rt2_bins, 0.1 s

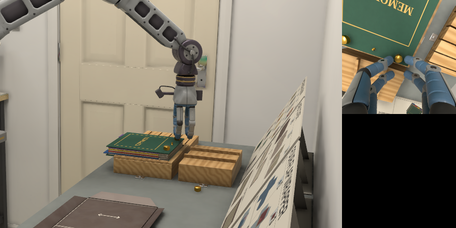R 627 -568 916, 0 0 -100, 93 38 0, 22, tips 19 -19 147, 18 19 147, -18 18 146, -18 -18 146. Camera -889 -939 1304, 94 26 -21, 27 -96 4

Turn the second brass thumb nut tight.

0 130 130 127 128 128 173 211 128 128 128 128 128 128 128 128 128 128 128 128
